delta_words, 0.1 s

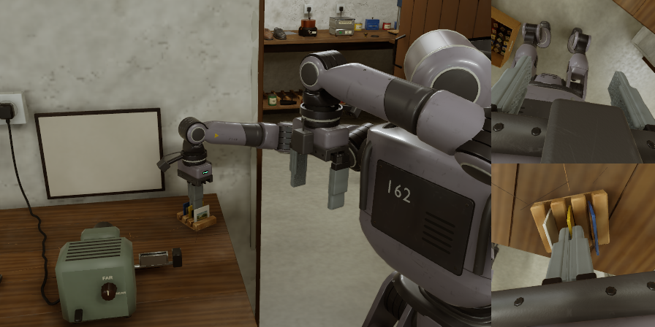R -133 624 1249, 1 100 1, -66 0 75, 2. L 125 379 812, 0 100 0, -52 0 85, 94. Camera 1540, 0 38 93, 100 0 0

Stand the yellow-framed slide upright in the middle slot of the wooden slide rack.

R right 0 tipaway 0 open 12 L right 0
